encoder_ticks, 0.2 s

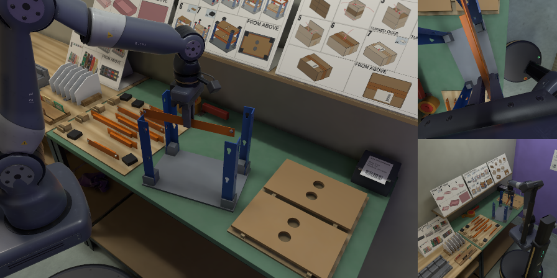R joints 7 24 84 0 72 46, 485 -54 286, -1 -1 -100, -80 -61 1, 12. Torso joints 541. Base. Camera 120 -721 817, 43 66 -62, 85 -53 2
2129,2318,3006,2044,2872,2568,12,541,0,0,2048

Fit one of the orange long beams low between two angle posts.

2131,2345,3045,2049,2803,2566,0,541,0,0,2048
